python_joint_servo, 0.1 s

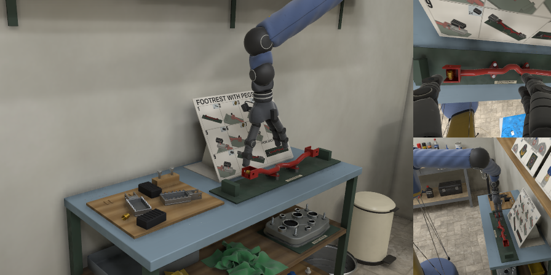R joints 93 47 -125 104 -67 -8 -106, 674 -389 947, -5 -14 -99, -31 -94 15, 152, tips 0 -92 176, 15 90 178, -15 90 178. Torso joints 924. Camera 231 864 1370, 45 -85 -28, -88 -48 3
arm.servo_j([1.632, 0.819, -2.180, 1.814, -1.164, -0.133, -1.846])
arm.gripper.move(0.152)
arm.move_thumb(0.000, -0.092, 0.176)
arm.move_index(0.015, 0.090, 0.178)
arm.move_middle(-0.015, 0.090, 0.178)
torso.move(0.924)

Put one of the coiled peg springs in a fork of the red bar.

arm.servo_j([1.602, 0.810, -2.184, 1.796, -1.143, -0.154, -1.851])
arm.move_thumb(0.000, -0.092, 0.177)
